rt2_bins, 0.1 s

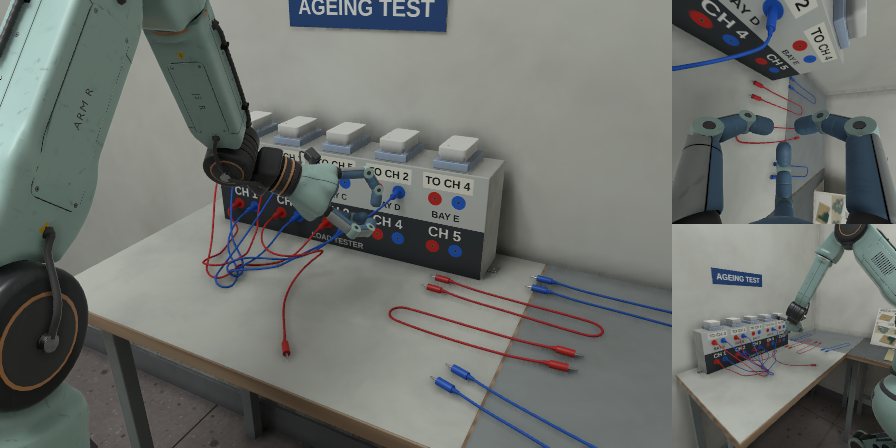R 532 -2 163, 66 -55 -51, -24 -79 56, 26, tips 0 -21 133, 18 11 133, -18 10 132. Base. Camera -153 -468 546, 71 56 -43, 61 -79 -3

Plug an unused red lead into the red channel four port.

0 131 106 123 131 132 111 208 128 128 128 128 128 128 128 128 128 128 128 128
